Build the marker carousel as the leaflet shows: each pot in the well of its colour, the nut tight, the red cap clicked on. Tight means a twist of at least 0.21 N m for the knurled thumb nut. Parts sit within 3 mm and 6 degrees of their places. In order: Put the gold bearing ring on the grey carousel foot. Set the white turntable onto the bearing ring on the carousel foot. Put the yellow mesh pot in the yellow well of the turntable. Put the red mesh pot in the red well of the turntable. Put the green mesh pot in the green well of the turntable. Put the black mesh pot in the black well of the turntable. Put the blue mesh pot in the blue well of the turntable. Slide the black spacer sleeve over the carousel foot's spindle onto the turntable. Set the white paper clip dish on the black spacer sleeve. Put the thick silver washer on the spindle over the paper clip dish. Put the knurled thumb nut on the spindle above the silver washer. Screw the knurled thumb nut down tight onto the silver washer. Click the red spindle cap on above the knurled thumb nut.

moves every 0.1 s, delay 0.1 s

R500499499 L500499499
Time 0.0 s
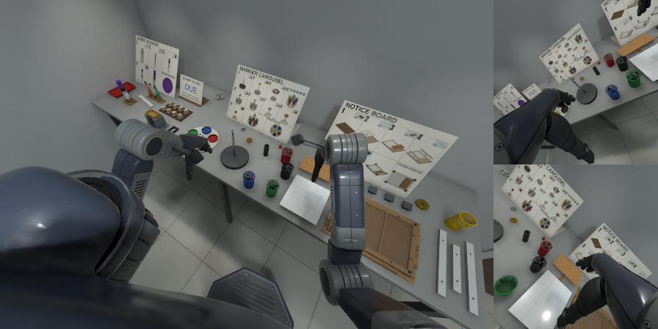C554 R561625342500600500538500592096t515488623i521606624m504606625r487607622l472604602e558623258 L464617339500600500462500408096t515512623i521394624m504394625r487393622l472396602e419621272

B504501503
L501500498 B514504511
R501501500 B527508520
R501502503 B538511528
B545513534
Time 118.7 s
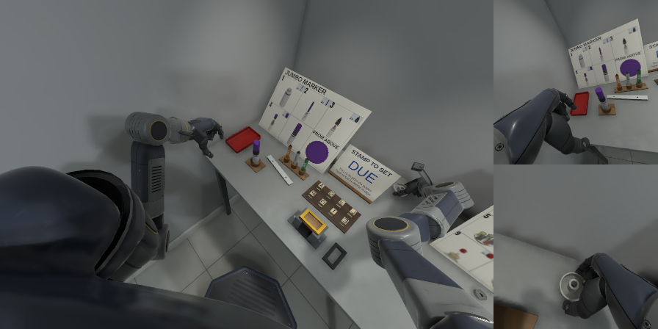C554 R660666341483595526584500554036t515511624i515581625m507543574r490541566l479539560e581605274 L476611352526596508462518409042t515492624i515415626m507456574r490460566l479461559e437628280

Rt501515499i501486499l501500497
Rt500516498i501485498m500500497r500500497l501501497
Rm500500497r500500497l501500497
Rm500500497r500500497l500500498
Rt501515498m500500497r500500497l500500498
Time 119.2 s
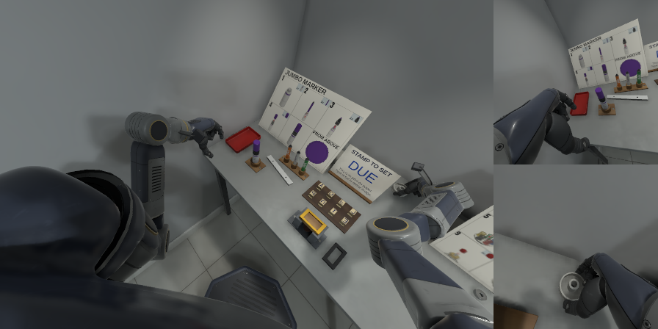C554 R660666341483595526584500554034t515513624i515580625m507543570r490541562l479540555e581605275 L476611352526596508462518409042t515492624i515415626m507456574r490460566l479461559e437628280

hold
R499497499m500500497r500501497l500501498e499496503
R499486499
R500472500
R499459499i502485498m500501498r499501498l500501499
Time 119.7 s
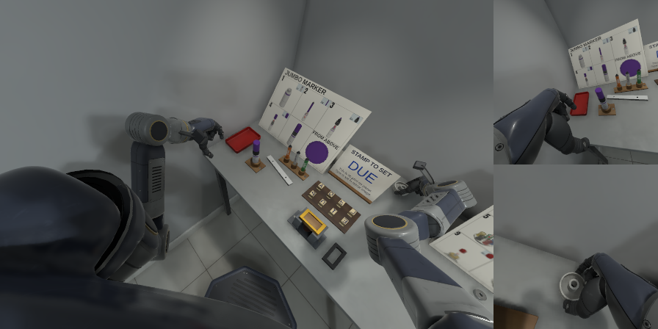C554 R660664341483595526584500554034t515513624i515580625m507543565r490541558l479540552e580604276 L476612352526596508462518409042t515492625i515415626m507456574r490460566l479461559e437628280

R499449496
R498446489500502500500
R497450480500505500500
R496461466500509500500e484501505
R495471455500512501500
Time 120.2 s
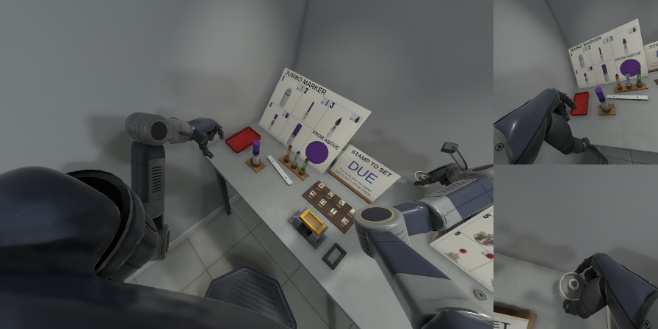C554 R660636335486595527587499549034t515513624i516580626m507544563r490542556l478541551e575602279 L476612352526596508462518409042t515492624i515415626m507456574r490460566l479461559e437628280

R493481448500513501500
R493488445499513501500
R494491444499514501500
R494491444500515501500e488511493
R494492444500514500500e490509494
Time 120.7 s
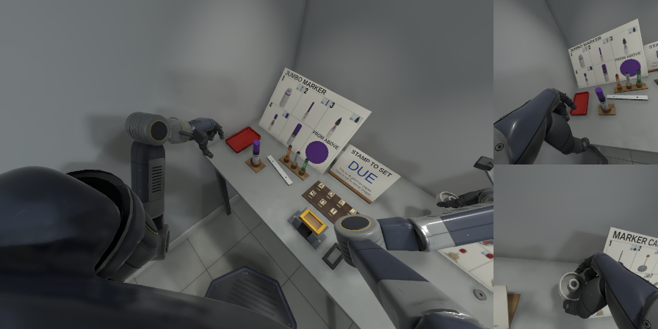C554 R657627308493595530597499525034t515513624i516580626m507544563r490542556l478541551e565608277 L476612352526596508462518409042t515492624i515415626m507456574r490460566l479461559e437628280

R494492444499514500500
R493491444499514501500
R493491443500515501500
R494492443500515501500
R494492444499514500500
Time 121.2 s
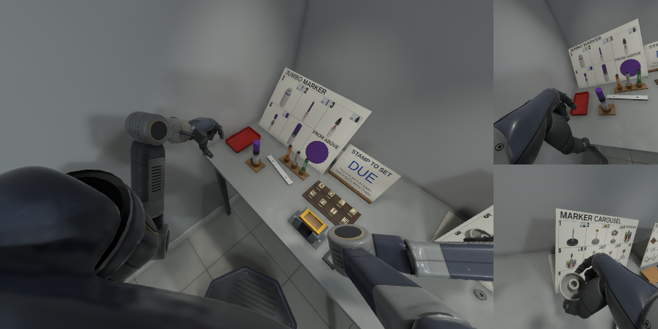C554 R653622278501595532600499498034t515513624i516580626m507544563r490542556l478541551e562613273 L476611352526596508462518409042t515492624i515415626m507456574r490460566l479461559e437628280

R494491444499514500500e507500498
R494491445500514501500
R494491445500515501500
R494491445499515500500
R494491445500514500500t502515499i500485498m500501499r500501499
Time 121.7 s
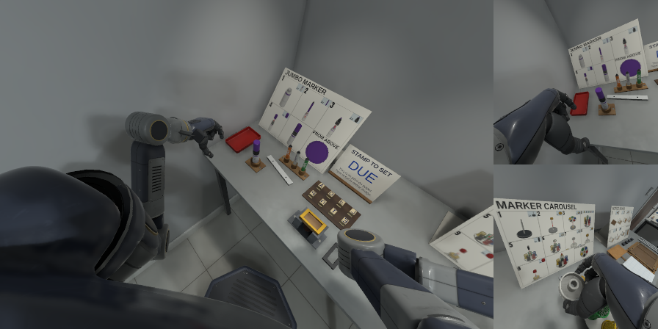C554 R651617248509595530596500471034t515513624i516580626m507544563r490542556l478541551e566614271 L476611353526596508462518409042t515492624i515415626m507456574r490460566l479461559e437628280

R493491445500514500500
R493490445500514500500e529492497
R494491446500514500500
R494491446500514500500
R494492447499514500500
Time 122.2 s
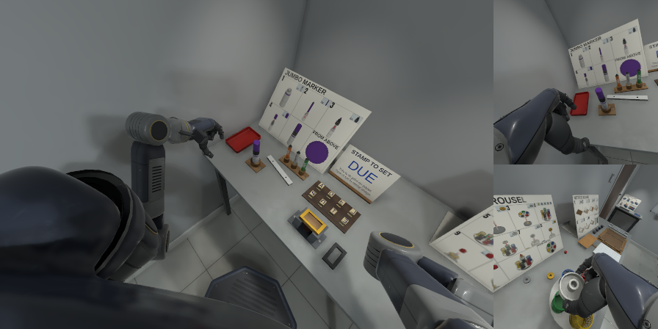C554 R648613218517595527585500447035t516513625i514580625m507545562r490543556l478541551e581611268 L476612353526596508462518409042t515492625i515415626m507456574r490460566l479461559e437628280

R494495454499512500500
R495498465500509500500
R497502479500506500500
R499506490
R499505497
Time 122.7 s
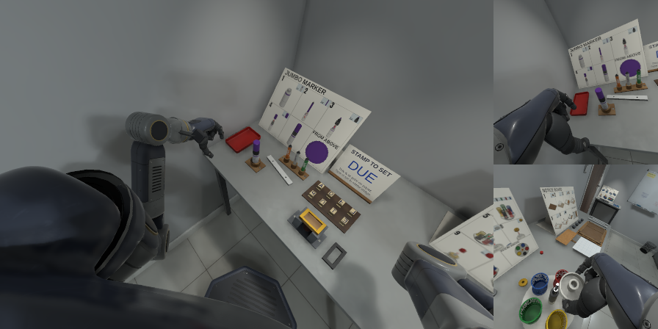C554 R646612200521595523574500433035t516513625i514580625m507545562r490543556l478541551e594609262 L476611353526596508462518409042t515492624i515415626m507456574r490460566l479461559e437628280

R499502499t500516498i502485498
R500500500500501500500
hold
R500500499500500500500
R499500499
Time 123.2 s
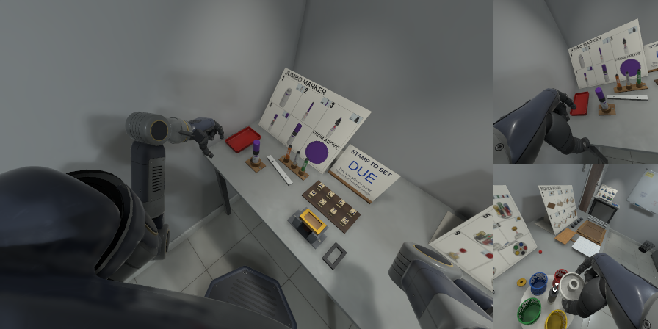C554 R646613199521595523574500432035t515513625i515580625m507545562r490543556l478541551e593610261 L476612353526596508462518409042t515492624i515415626m507456574r490460566l479461559e437628280

R499500500
R503500504
R508501509
R511502512501500500500e494497509
R510502513e494497509
R507503509
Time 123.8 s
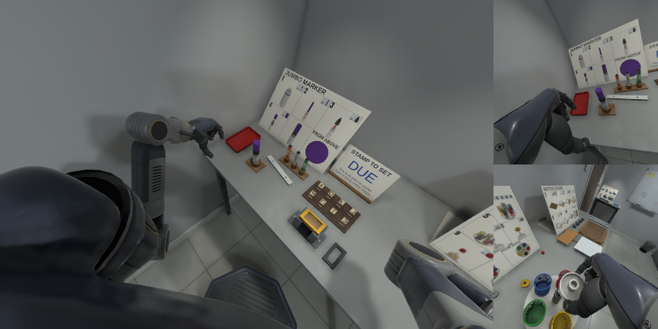C554 R648614202521595523574500432035t515513625i515580625m507545562r490543556l478541551e591609264 L476611353526596508462518409042t515492625i515415626m507456574r490460566l479461559e437628280

R503504504
R501504500
R500502499
hold
hold
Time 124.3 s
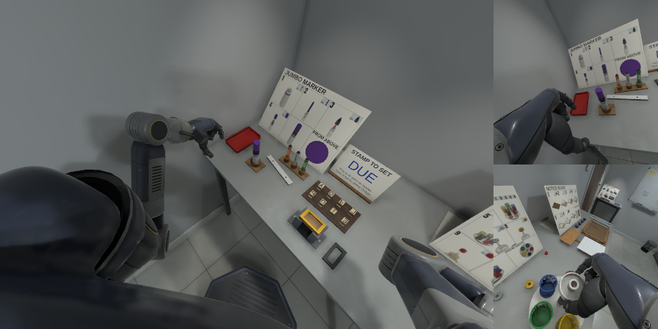C554 R651615206521595524574500432035t515513625i515580625m507545562r490543556l478541551e589610265 L476611353526596508462518409042t515492625i515415626m507456574r490460566l479461559e437628280

R500505499
R500511499
R500516499
R500519500501500500500
R500518499
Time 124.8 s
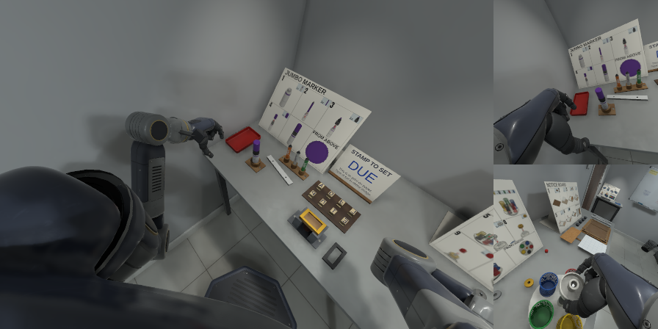C554 R651621206521595524574501432035t515513625i515580625m507545562r490543556l478541551e585612265 L476611353526596508462518409042t515492624i515415626m507456574r490460566l479461559e437628280

R499514499
R499510500
R500506499
R500503499
hold
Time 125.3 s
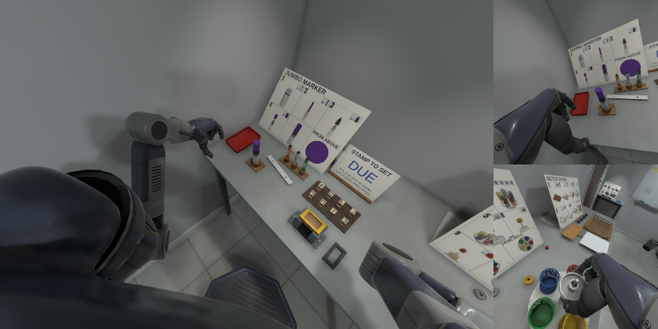C554 R652627206521595524574501432035t515513625i515580625m507545562r490543556l478541551e580615264 L476611353526596508462518409042t515492625i515415626m507456574r490460566l479461559e437628280

hold
hold
R499502499
R499504499
R499506499
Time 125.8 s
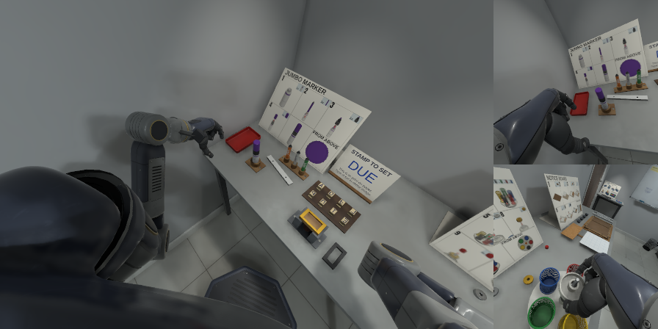C554 R651628206521595524574501432035t515513625i515580625m507545562r490543556l478541551e579616264 L476611353526596508462518409042t515492624i515415626m507456574r490460566l479461559e437628280

R499507499
R500506499
R500505499500500501500
hold
hold
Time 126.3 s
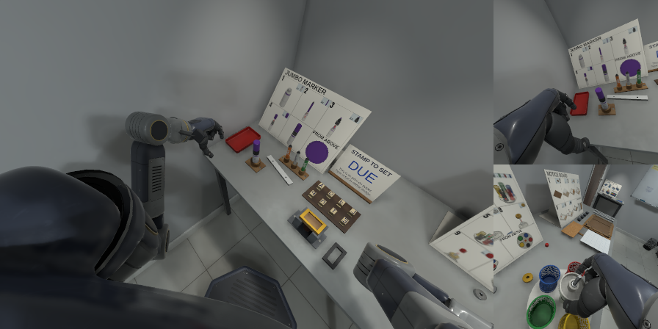C554 R652631206520595524574502432035t515513625i515580625m507545562r490543556l478541551e577617263 L476611353526596508462518409042t515492625i515415626m507456574r490460566l479461559e437628280

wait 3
R500501500
hold
hold
Rt500512499i501488499
R500500499t500504500i500496500
R500499499t500499500i500501500
R499497499t500498500i500502500
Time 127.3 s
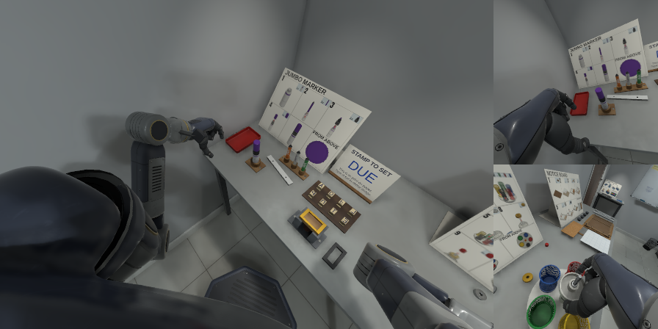C554 R652631206520595524574502432036t514512625i515581626m507545562r490543556l478541551e577617263 L476611353526596508462518409042t515492624i515415626m507456574r490460566l479461559e437628280

R499489499t500497500i500503500
R500479501t500496500i500504500
R500470511t500496500i500504500m500499505r500498504l500499502
R499466523m500498507r500499504l501498505e507484517
R498472535t501499500m500499508r500498507l500499504e494486521
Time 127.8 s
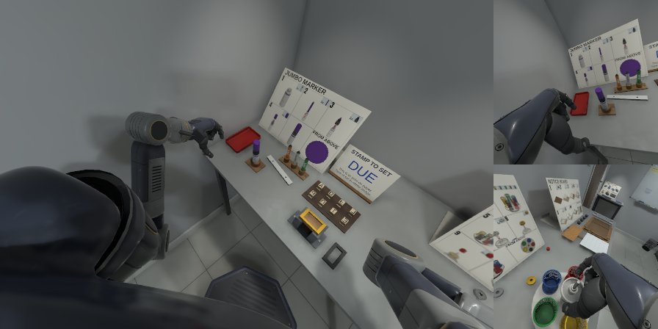C554 R651621209520595524574502432043t514507625i515586626m507544565r490541558l478541552e581614265 L476611353526596508462518409042t515492625i515415626m507456574r490460566l479461559e437628280

R498481542m500500506e481492520
R499488545m500500505r500500503l500500502e473496516
R499491546r500500502e471497514
R499493546r500500502e472497512
R499494545r500500502l501500502e475496510
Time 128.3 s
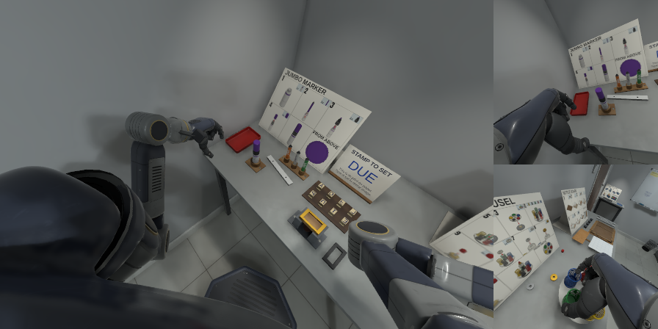C554 R651613230520595524573501432043t515507625i515586626m507544574r490541564l478540557e572609274 L476611353526596508462518409042t515492625i515415626m507456574r490460566l479461559e437628280

R499495539
R499495530r500500501
R499497520l500500501
R500498511
R500499505
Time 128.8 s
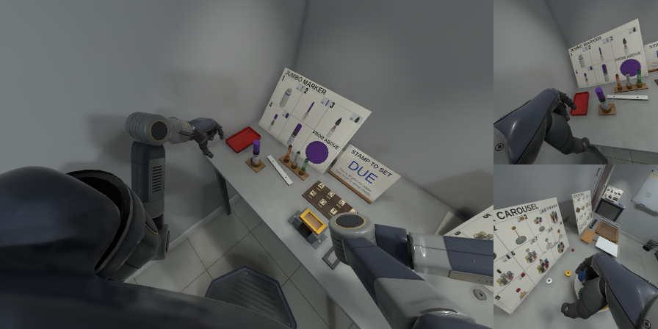C554 R650611250520595524573501432043t515507625i515586626m507543574r490540566l479539559e562608278 L476612352526596508462518409042t515492624i515415626m507456574r490460566l479461559e438628280

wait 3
Ri501501500
Rt499496500i500506500
Rt500489500i500513500
Rt500484499i500516499
Rt500486498i500512498
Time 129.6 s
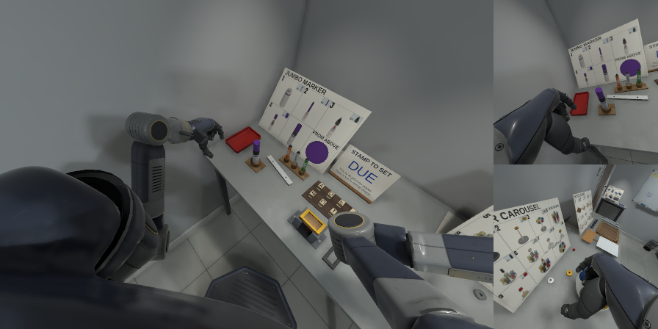C554 R650610251520595524574502432052t515502625i515594626m507543574r490540566l478539559e562608278 L476612352526596508462518409042t515492624i515415626m507456574r490460566l479461559e438628280

hold
hold
hold
hold
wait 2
R506509499499497501500t500508502i500497501
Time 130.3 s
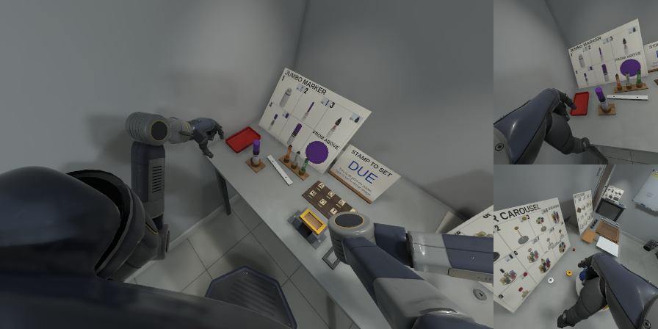C554 R650610251520595524574502432072t515488623i515606624m507543574r490540566l478539559e562608278 L476612352526596508462518409042t515492624i515415626m507456574r490460566l479461559e437628280

R513520500497494502500t500515501i500489502
R521530501495492504500t500516498i500489502
R525536502493490505500t500512494i500487497
R527539502493489504500t501510488i500490492
R527540502493489504500t501510485i500489485
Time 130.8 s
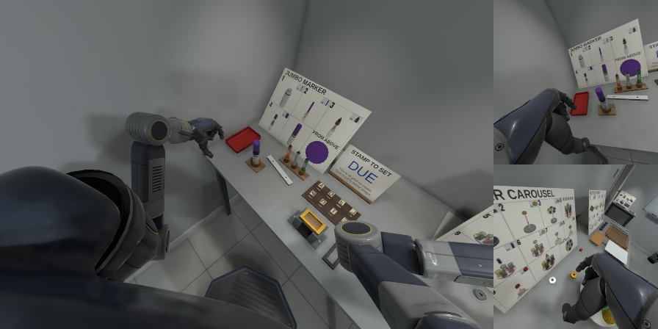C554 R660625252511598518582501443044t515507620i515589624m507544574r490540566l478539559e565611274 L476612353526596508462518409042t515492625i515415626m507456574r490460566l479461559e437628280

R526540502492489504500t501512488i501489485
R526539503492489503500t500506494i501490491e512504492
R525540503493489502500i501497496
R523540503493490502500t500502499i500496499
R517535501495493501500i500498499
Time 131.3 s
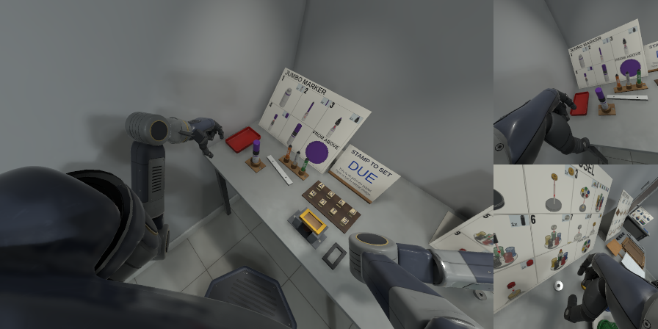C554 R673647253501600505592501461026t516519607i516575608m507544574r490540566l478539559e572614269 L476612352526596508462518409042t515492624i515415626m507456574r490460566l479461559e437628280

R510528501497496500500i500498500
R504519500t500501500i500498500
R501511500i500499500
R500505499t500501500i500498499
R499502499i500501500
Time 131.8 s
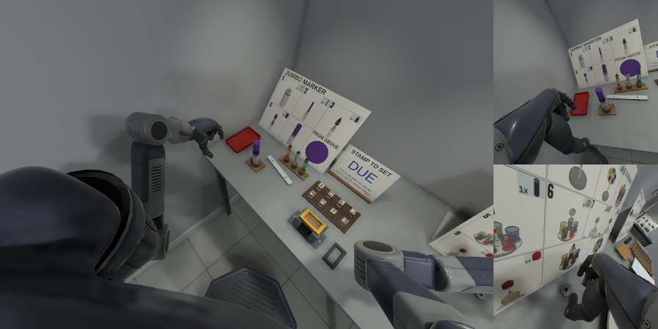C554 R678659254500600501594500466022t516521606i517572607m507544574r490540566l478539559e575616265 L476611352526596508462518409042t515492624i515415626m507456574r490460566l479461559e437628280

hold
Ri500501501
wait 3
R500505499
R499512499
R499518499
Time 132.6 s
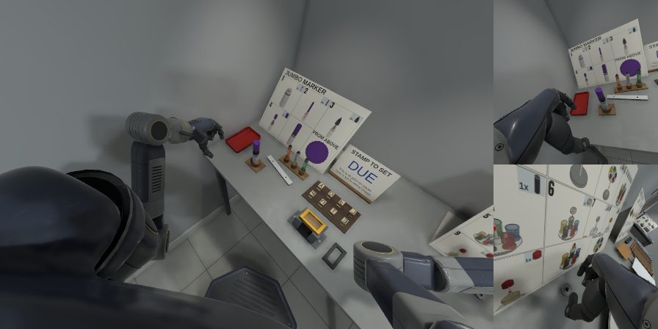C554 R677660254500600501594500466021t516522606i517573608m507544574r490540566l478539559e575617264 L476612352526596508462518409042t515492625i515415626m507456574r490460566l479461559e437628280

R499521499499499500500
R499518499
R499513499
R500507499
R500504499
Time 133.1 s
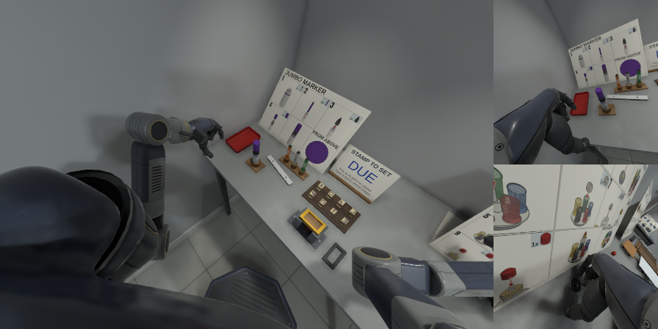C554 R677670253500600500594500467021t516522606i517573608m507544574r490540566l478539559e574619262 L476611352526596508462518409042t515492624i515415626m507456574r490460566l479461559e437628280

hold
hold
R499501500
R499502500
hold
hold
Ri499501501
R499503499
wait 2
Rt501504501i500496501
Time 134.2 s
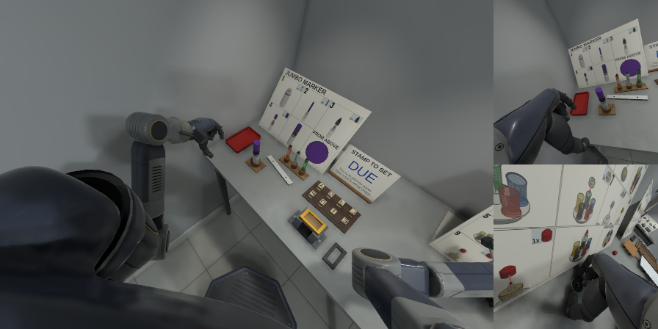C554 R678671253501600500594499466021t516522606i517572607m507544574r490540566l478539559e574619261 L476612353526596508462518409042t515492624i515415626m507456574r490460566l479461559e438628280

hold
Rt501504500
Ri501495500
Rt501502500
Rt500502500i500496500
Rt500499500i500500501
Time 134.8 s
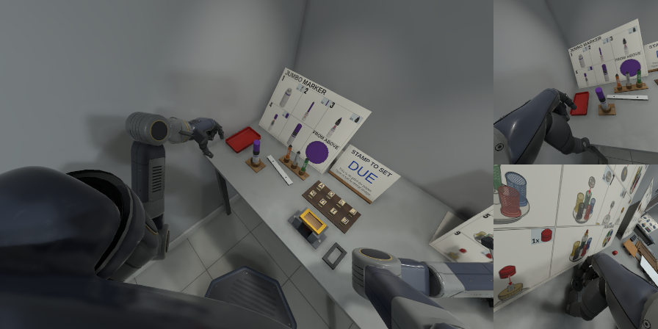C554 R678671253501600500594499466014t517526606i518566607m507544574r490540566l478539559e574619261 L476612353526596508462518409042t515492624i515415626m507456574r490460566l479461559e438628280

Rt500501500i500498500m500500499r500500498l501500499
Rt500503499i500497499m500500497r500500497l501500497
hold
Rt501504499i501495499m500500497r500500497l501500497
Rm500500497r500500497
Rm500500497l500500498
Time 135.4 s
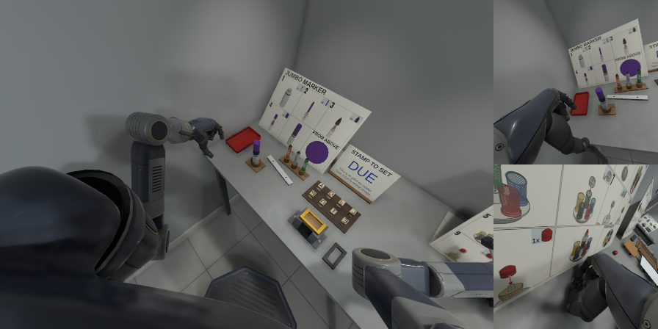C554 R678671253501600500594499466013t517527606i518566607m507544571r490540563l479540556e574619261 L476612353526596508462518409042t515492624i515415626m507456574r490460566l479461559e438628280

Rm500500497r500500497l500500498
hold
R499496500t500503499m500500497r500501497l500501498
R499485500e501495507
R501469499i500496499m500500497l500501498
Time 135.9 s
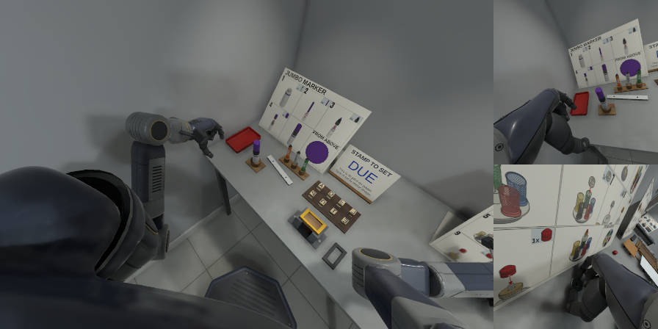C554 R677671253500600500594500466013t517527606i518566607m507544566r490540559l479540553e574619262 L476612353526596508462518409042t515492625i515415626m507456574r490460566l479461559e438628280

R500457499t500501499i500497499m500501499r500502499l500501499
R498451497m500501501r500501501l500500501
R495450492500501500500m500500503
R492453485r500500502l501499502
R488458477500502501500t500502499e506491509
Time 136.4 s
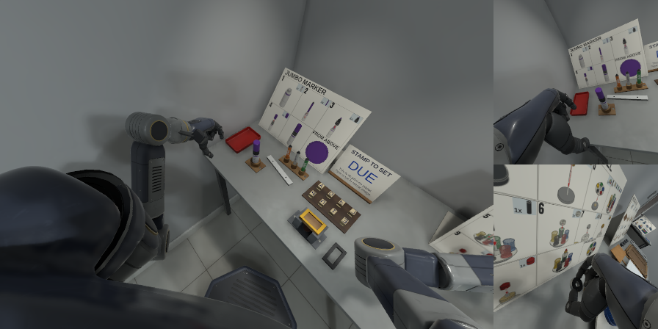C554 R677649252501600500594499466013t517527606i517566608m507544566r490542558l478541553e576615267 L476612352526596508462518409042t515492625i515415626m507456574r490460566l479461559e437628280

R484465469500503501500i501496499m500500499e505494506
R480472463500503500500t500503498r499500499l500501499e503498501
R479477460500503500500i501495498m500501498r499501498
R478480459500503501500i500496498m500501498l500501498
R478481458500503501500t499502499
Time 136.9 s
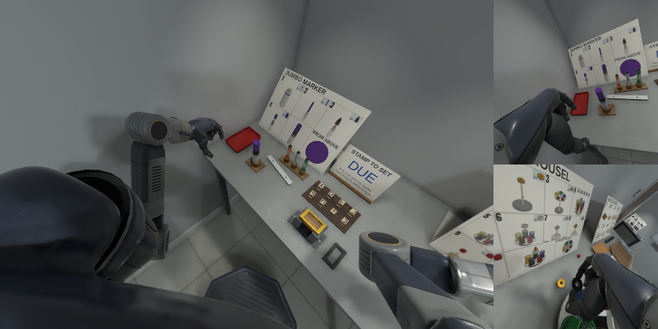C554 R669632237501600500593499462013t518527606i518566608m507544566r490542559l479541553e578612269 L476611352526596508462518409042t515492625i515415626m507456574r490460566l479461559e437628280

R478481458500503500500t499501499i500497499m500500501l501500500
R477480458500503500500m500499502r500499501l500499502
R477481459500503501500m500499503r500499502
R480484462500503501500e521492495
R483488468500503500500
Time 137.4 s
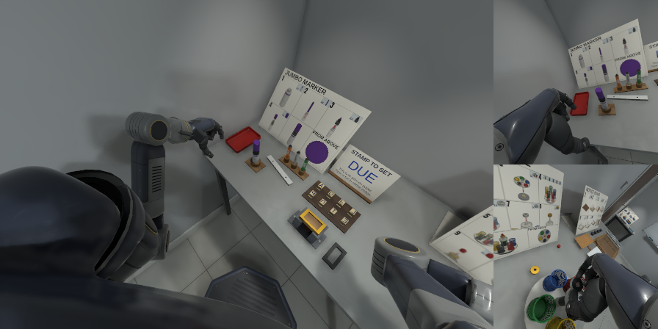C554 R656620213500600500590500456013t517527606i517566608m507544566r490542559l478541553e585612265 L476611353526596508462518409042t515492625i515415626m507456574r490460566l479461559e437628280

R488495478
R493502488
R497504495
R499503498
hold
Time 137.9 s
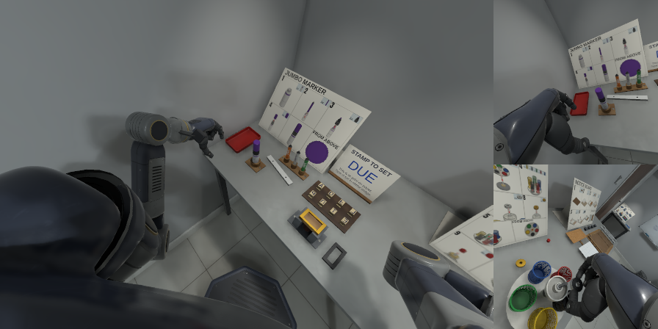C554 R650618203500600500589500454013t517527606i517566608m507544567r490542560l478540554e590611263 L476611353526596508462518409042t515492624i515415626m507456574r490460566l479461559e437628280

hold
hold
R502501505
R504502510
R504503509
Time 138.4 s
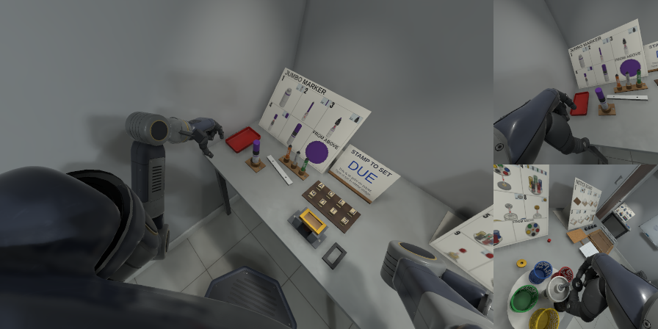C554 R651619204500600500589500454013t517527606i517566608m507544567r490542560l478540554e589611263 L476611353526596508462518409042t515492624i515415626m507456574r490460566l479461559e437628280

R502504504
R500504501
hold
hold
R500500499
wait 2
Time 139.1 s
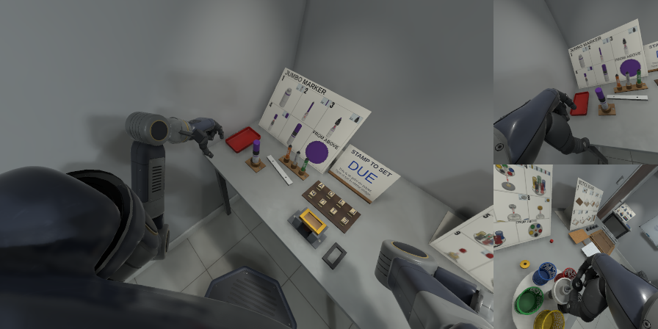C554 R652621206500600500589500454013t517527606i517566608m507544567r490542560l478540554e586612264 L476611353526596508462518409042t515492624i515415626m507456574r490460566l479461559e437628280

hold
R499501499
R498502498
R499504499
R499504499
R499505499
